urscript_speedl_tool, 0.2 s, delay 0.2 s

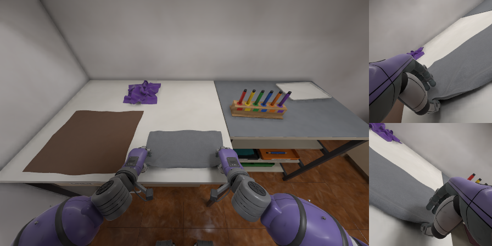R 147 498 223, 1 94 34, 1 -34 94, 29, tips 15 25 124, 21 69 125, 4 69 125, -12 69 121. L -159 498 225, 1 94 34, -1 34 -94, 29, tips 15 -25 124, 24 -69 125, 6 -69 125, -10 -40 66. Base. Head 0 49. Camera 1327, 0 75 66, 100 0 0

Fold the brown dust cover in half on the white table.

speedl(in_tool([-0.002, 0.016, -0.074, 0.02, 0.01, -0.02]), a=5) # right
rq_move(150) # right
set_thumb([0.000, -0.013, 0.000]) # right
set_index([0.000, 0.020, 0.000]) # right
set_middle([0.000, 0.020, 0.000]) # right
set_ring([0.000, 0.020, 0.000]) # right
speedl(in_tool([-0.002, -0.016, -0.074, 0.01, 0.01, 0.02]), a=5) # left
rq_move(149) # left
set_thumb([0.000, 0.023, 0.000]) # left
set_index([0.000, -0.020, 0.000]) # left
set_middle([0.000, -0.020, 0.000]) # left
set_ring([0.000, 0.000, 0.000]) # left
set_base([0.000, 0.000, 0.00])
set_head([0.00, 0.00])
